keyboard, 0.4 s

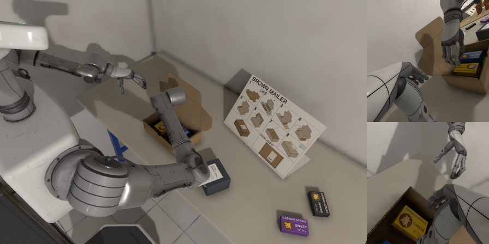R -105 917 892, 11 99 10, -67 -1 74, 70, tips 11 7 134, 25 93 135, 7 93 136, -11 93 131. L -273 868 1035, 26 97 3, -96 26 -13, 104, tips 9 10 133, 25 -112 135, 6 -113 136, -12 -113 132. Base. Camera 1890, -1 73 68, 100 1 0

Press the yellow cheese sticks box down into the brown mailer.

R> d46 r23 s59 i3 e13 j3 z30 thumb -2 -12 0 index 0 14 0 middle 0 13 0 ring 0 13 0
